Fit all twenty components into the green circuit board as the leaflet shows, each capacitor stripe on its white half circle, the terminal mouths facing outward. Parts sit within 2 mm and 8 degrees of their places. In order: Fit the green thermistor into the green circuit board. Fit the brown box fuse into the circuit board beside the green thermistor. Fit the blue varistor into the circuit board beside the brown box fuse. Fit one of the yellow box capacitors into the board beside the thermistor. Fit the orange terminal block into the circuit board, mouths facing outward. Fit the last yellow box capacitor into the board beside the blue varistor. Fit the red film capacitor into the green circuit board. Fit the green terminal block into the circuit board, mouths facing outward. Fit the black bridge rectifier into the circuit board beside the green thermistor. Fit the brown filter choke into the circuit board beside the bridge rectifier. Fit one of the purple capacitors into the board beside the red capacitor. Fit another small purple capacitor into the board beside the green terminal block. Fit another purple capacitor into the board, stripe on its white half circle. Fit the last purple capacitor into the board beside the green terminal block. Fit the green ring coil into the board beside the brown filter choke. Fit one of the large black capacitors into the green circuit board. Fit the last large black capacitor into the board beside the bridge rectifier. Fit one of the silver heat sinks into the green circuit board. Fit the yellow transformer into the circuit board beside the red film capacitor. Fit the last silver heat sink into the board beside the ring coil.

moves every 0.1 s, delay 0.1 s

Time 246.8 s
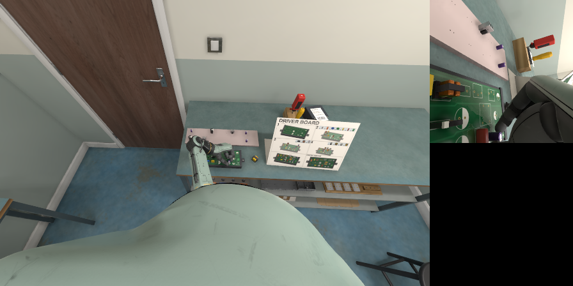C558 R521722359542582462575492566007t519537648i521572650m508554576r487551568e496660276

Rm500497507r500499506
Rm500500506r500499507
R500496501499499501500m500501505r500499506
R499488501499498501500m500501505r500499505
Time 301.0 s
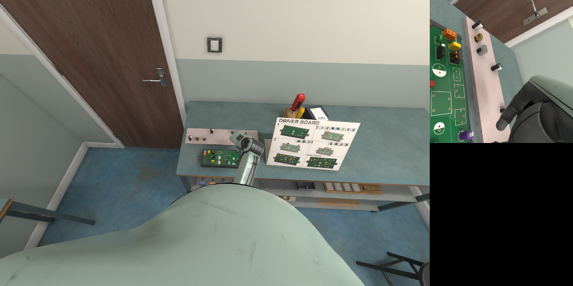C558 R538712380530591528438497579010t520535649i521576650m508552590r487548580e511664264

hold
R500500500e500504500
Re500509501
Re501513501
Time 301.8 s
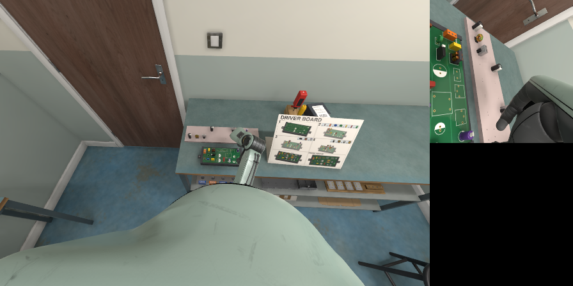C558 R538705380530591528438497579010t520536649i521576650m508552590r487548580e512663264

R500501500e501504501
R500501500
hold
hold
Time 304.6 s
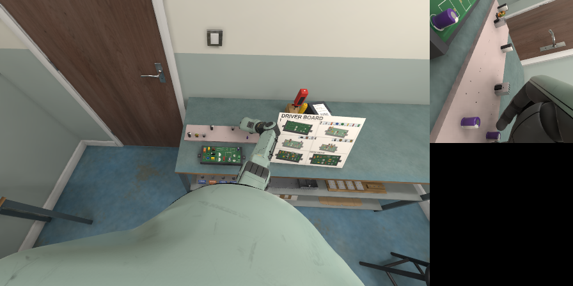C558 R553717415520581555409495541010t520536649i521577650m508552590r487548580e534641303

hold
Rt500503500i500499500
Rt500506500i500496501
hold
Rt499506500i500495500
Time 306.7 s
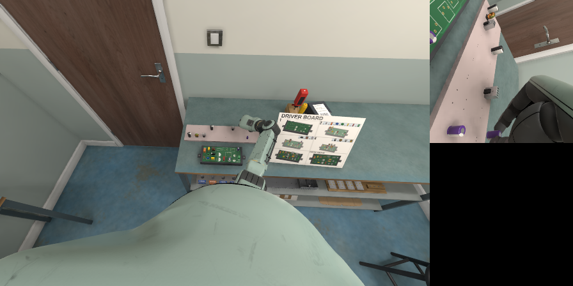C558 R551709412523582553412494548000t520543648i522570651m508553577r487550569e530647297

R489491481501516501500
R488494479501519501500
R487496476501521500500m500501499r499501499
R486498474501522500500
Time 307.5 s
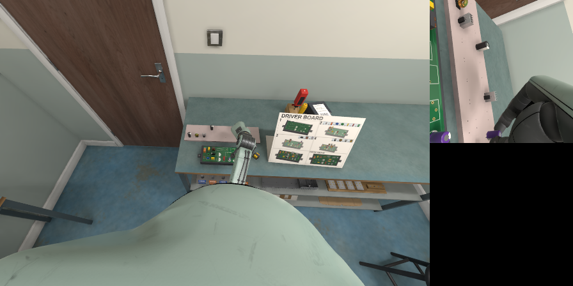C558 R542704391547582532454492588000t520543648i522570650m508554575r486551567e510663267

R488501478501520500500
R488501477501520500500
R488500477500520500500
R488500477500521500500
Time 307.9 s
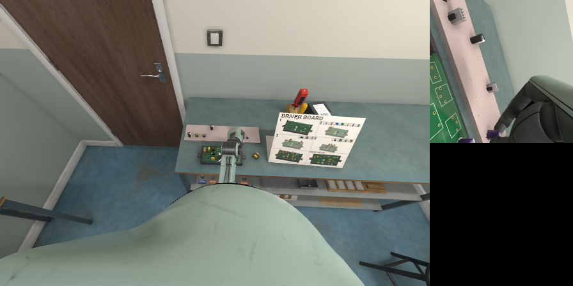C558 R537704380555582518483490598000t520543648i522570651m508554575r486551567e505665257

R488501475501523499500
R487501473501524499500
R486502472500524500500
R487503474500524500500
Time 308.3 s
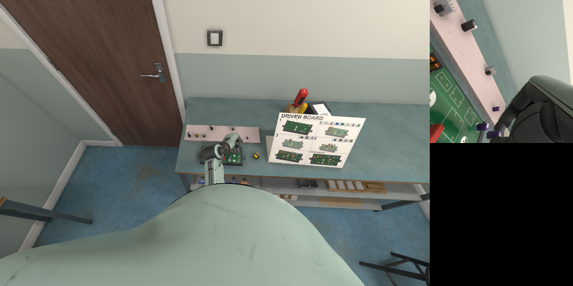C558 R532704368558581500517488598000t520543648i522570651m508554575r486551567e503666252

R490507479500520499500
R493511485499515499500
R496513492499508500500
R499511497499503501500
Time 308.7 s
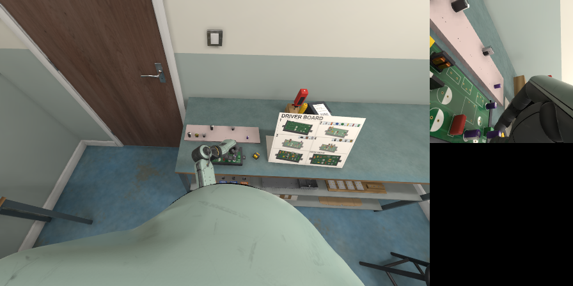C558 R528707359557581486542486590000t520543648i522570651m508554575r486551567e502665253

R500507499
R500503500499500500500
Rt502509498
hold
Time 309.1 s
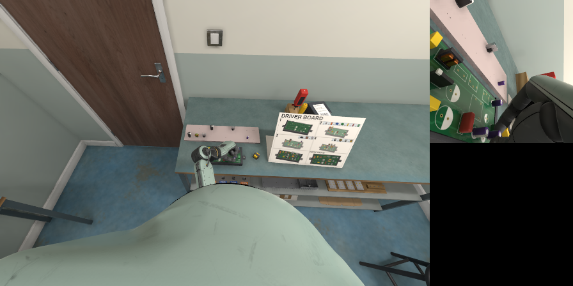C558 R528710359556581484543487589000t520543648i522570651m508554575r486551567e501665254

hold
hold
R500501499
R500502499
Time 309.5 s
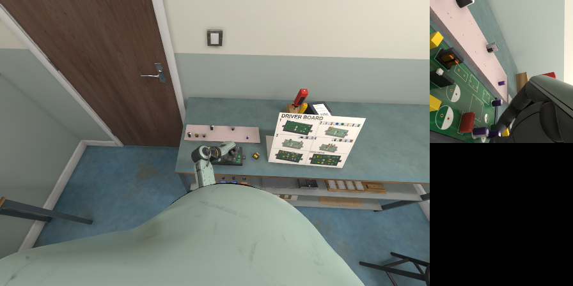C558 R528710359556581484543487589000t520543649i522570650m508554575r486551567e501665254

hold
R500501500
R500501500
R500502500
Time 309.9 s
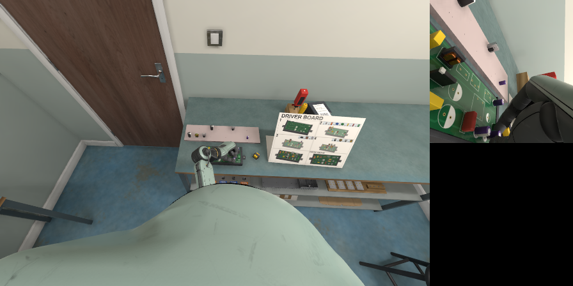C558 R528711358556581484543487589000t520543649i522570650m508554575r486551567e502665254

R500503500
hold
hold
R500500500
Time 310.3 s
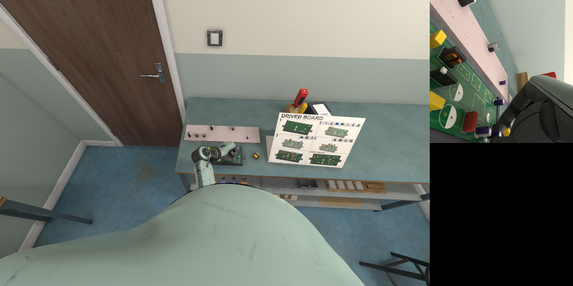C558 R528711359556581484543487589000t520543649i522570651m508554575r486551567e502665254

R500499500
R500498500
R500498500500499501500
hold
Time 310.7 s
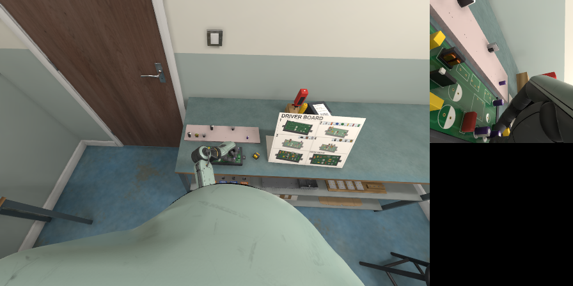C558 R528711358556581484543487589000t520543649i522570651m508554575r486551567e501665254

R501500500
hold
hold
R500500500499500500500
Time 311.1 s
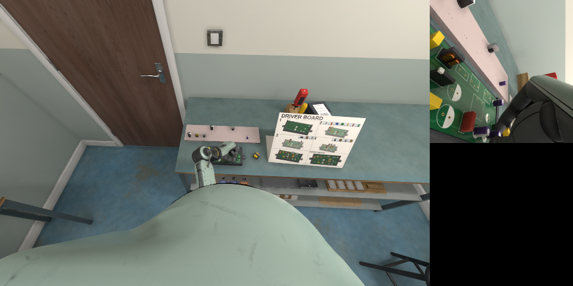C558 R528711359556582485543488590000t520543649i522570651m508554575r486551567e502665254

R500500500498500500500
R500500500498500500500
hold
hold
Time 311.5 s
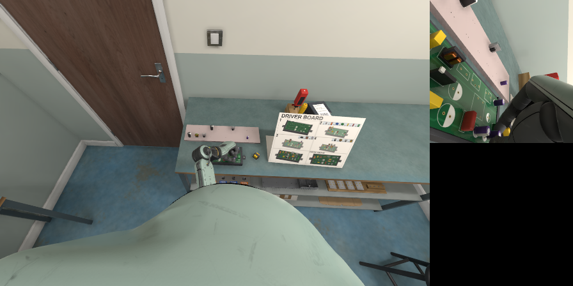C558 R528711358556581483543490590000t520543649i522570651m508554575r486551567e502665254

R500501500
R500502500
R500502500
hold
R500501500
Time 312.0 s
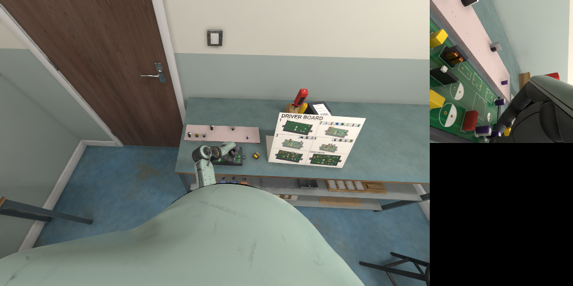C558 R528711358556581483543490590000t520543649i522570651m508554575r486551567e502665255

hold
hold
R500501500
R500502500
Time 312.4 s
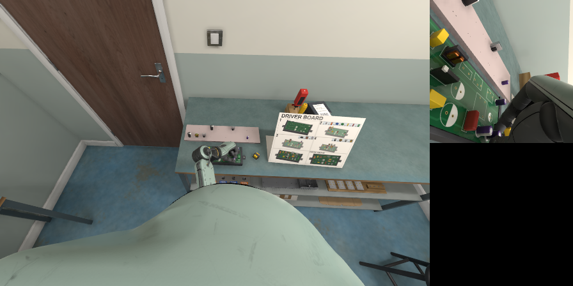C558 R528712358556581483543490590000t520543649i522570651m508554575r486551567e502665255

R500502500
hold
hold
Rt501505499i500495499
Rt500499500i500499500
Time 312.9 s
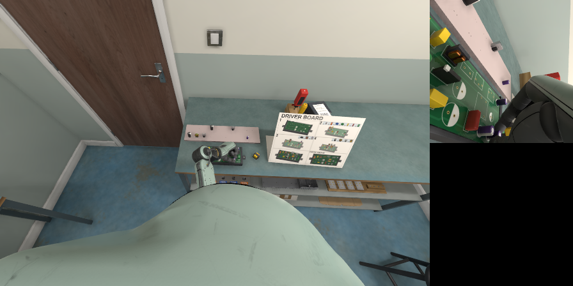C558 R528712358556581483543490590000t520543649i522570651m508554575r486551567e502665255

Ri500501500
Rt500499500
Ri500501500
Rt500499500i500501500
Rt501495500i500505500
Ri500504499
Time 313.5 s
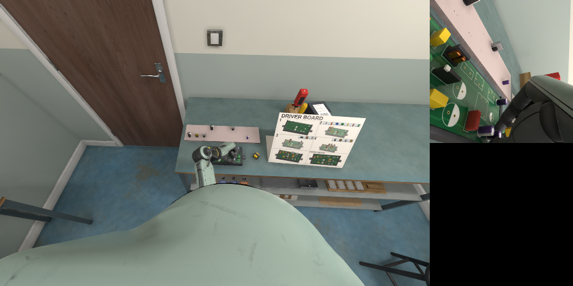C558 R528712358556581483543490590003t520541649i522572651m508554575r486551567e501665255

Rt500497500m500500502r500499503
Ri499500500m500496505r501498507
Rm500499507r501498509
Rt499501500m500499510r501498508
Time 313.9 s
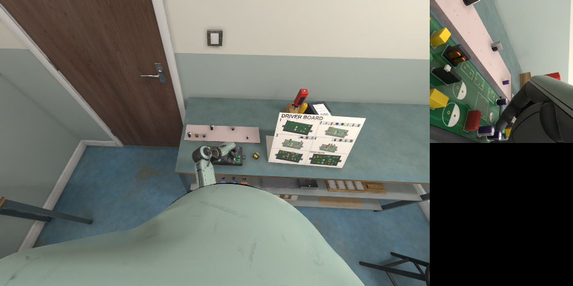C558 R528712358556581483543490590009t520537649i522576650m508553577r486550570e502665255

R500495500r500499505
R500487501m500500506r500500503
R504484506501504501500r500500502
R510487516501510503500m500500502
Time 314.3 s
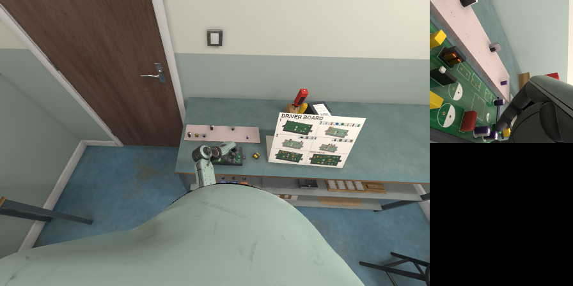C558 R528710359556581483542490590007t519538649i521575651m508552587r487548578e501665255

R516492526502514506500
R520497532503517507500
R522499534504519507500
R522498534505520507500
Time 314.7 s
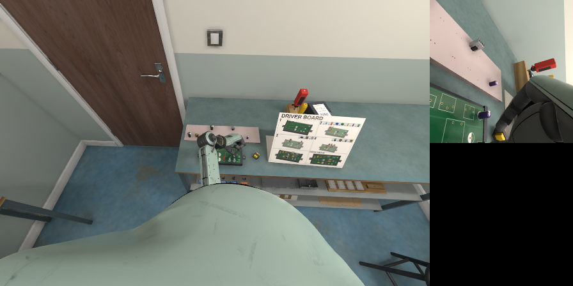C558 R533706367547585477557491581007t519538649i521575651m508552589r487548579e501662271

R521498534506520506500
R521499534506519506500
R521499533506519505500
R521498531507518504500
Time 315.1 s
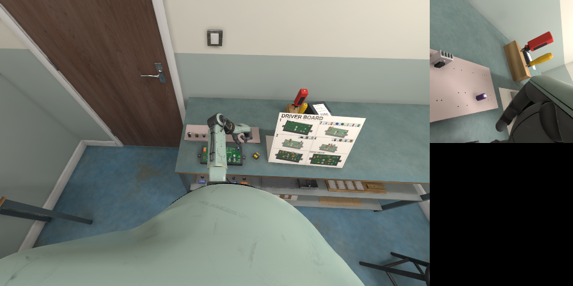C558 R542706382529591471580493559007t519538649i521575651m508552589r487548579e504653294

R518499528507516504500
R515501523506514503500
R512503518505511502500
R508506512504507501500
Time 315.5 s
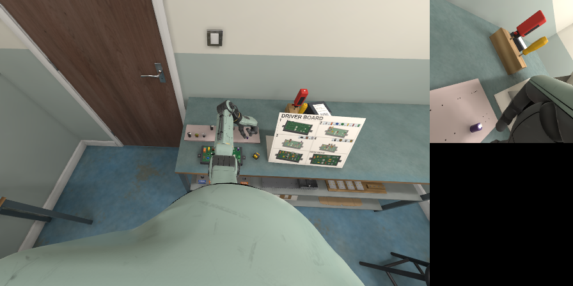C558 R550707396514595474595495532007t519538649i521575651m508552589r487548579e508639312

R503506506502503500500
R501503502501501500500
hold
hold
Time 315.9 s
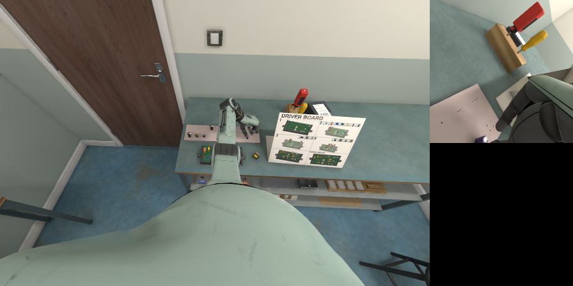C558 R553709399512596476597495525007t519538649i521575651m508552589r487548579e510633318

R499503501t500498500i500501500
R499506502i500502500
R499507501
R500507500
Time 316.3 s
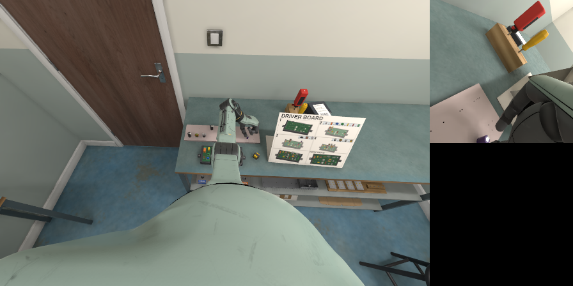C558 R552710400512596476597495525008t519537649i521576651m508552589r487548579e510632319

R500509501
R500511501
R500511500
R500508500
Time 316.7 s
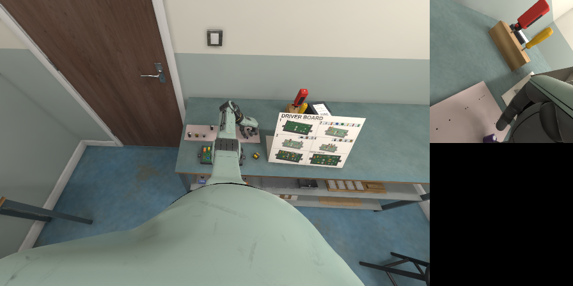C558 R552714400512596476597495525009t519536649i521577651m508552589r487548579e510629322

R500504500
hold
hold
hold
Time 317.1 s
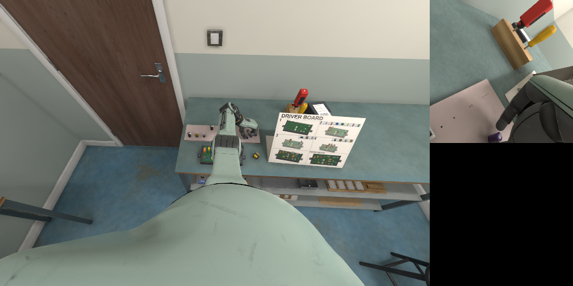C558 R552716400512596476597495525009t519536649i521577651m508552589r487548579e510627323

Rt500504500i500497500
Rt500507500i500494500
Ri500493500
Rt500506500i501493500
Rt500501500
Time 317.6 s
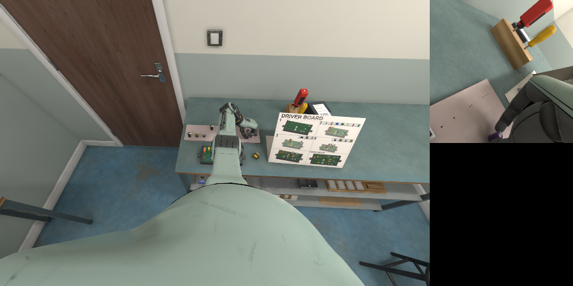C558 R552717400512596476597495525003t519540649i521573651m508552589r487548579e510627323

Rt501505498i501495498
Rt501509497i501492497m500500497r500500497
Rt501512496i501491496m500500496r500500496
hold
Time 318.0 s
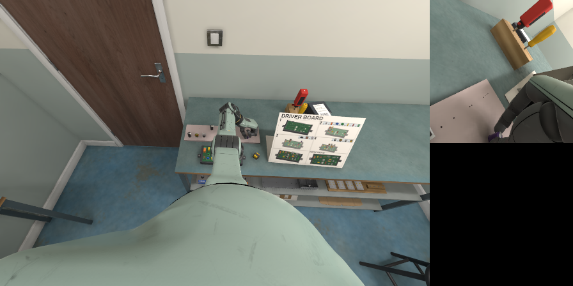C558 R552717400512596476597495525000t519542649i522570650m508552589r487548579e510627323

Rm500500496r500500497
Rt502510497m500500496r500500497
R500500500m500500496r500500497
Rm500500496r500500497
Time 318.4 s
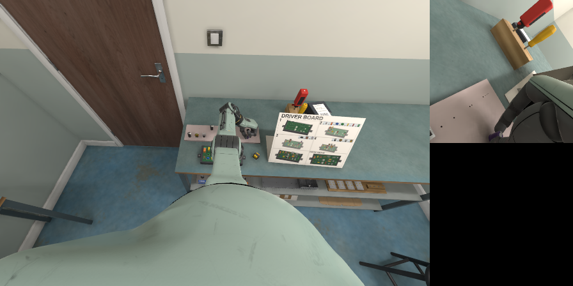C558 R552717400512596476597495525000t519543649i521570650m508552583r487548574e510627323

R500499500m500500496r500501497
R500493500
R500486500500499500500m500501497r500501497
R499484498500496500500
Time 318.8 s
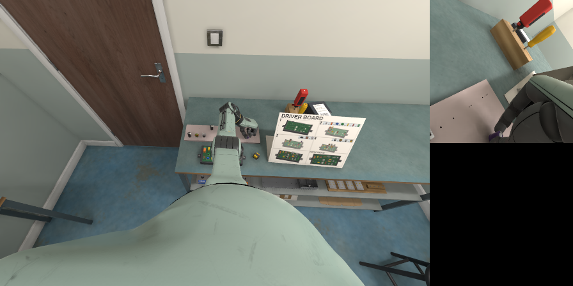C558 R552715400512596476597495525000t519543649i521570650m508552579r487549571e510629322

R497484496500492500500
R496484495500490500500m500501498r499502499
R496487494500487500500
R495491492500483500500
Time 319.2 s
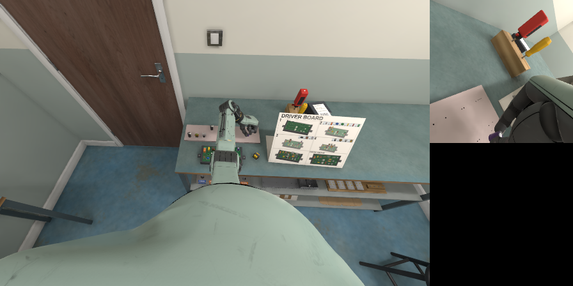C558 R551708399514597478594494535000t519543649i521570650m508554577r487550568e509639312

R494494491500480500500
R493496490500477500500
R493498488500474500500
R493500488500473500500
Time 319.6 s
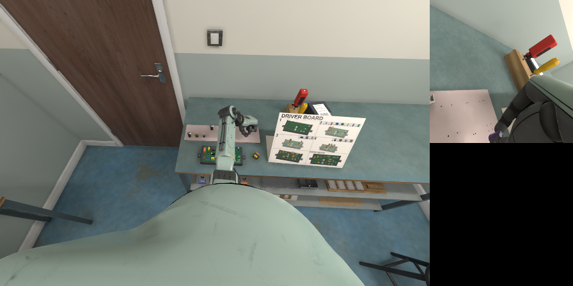C558 R549704396520597483579494561000t519543649i521570650m508554575r486552568e508650297

R493501488500473500500
R493501488500473500500
R493501488500473500500
R493501488501473500500
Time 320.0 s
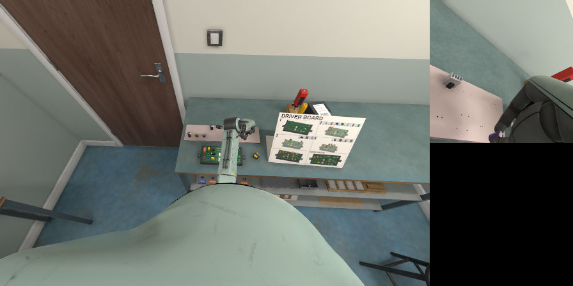C558 R546704391526596493547494588000t519543649i521570650m508554575r486552568e509659281

R494501488501473500500
R494500488500473501500
R494500489500473501500
R494501489500473501500
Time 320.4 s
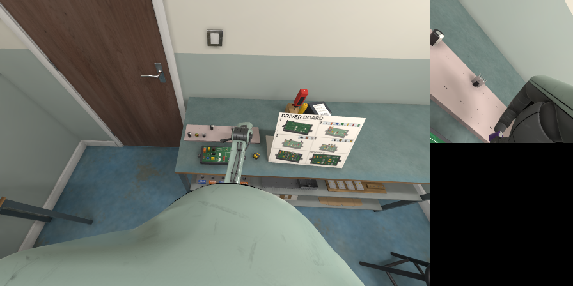C558 R543704386527596504507494600000t519543649i521570650m508554575r486552568e510662270

R494501489500473501500
R494501488500473501500
R494501489500473501500
R494501489500473501500
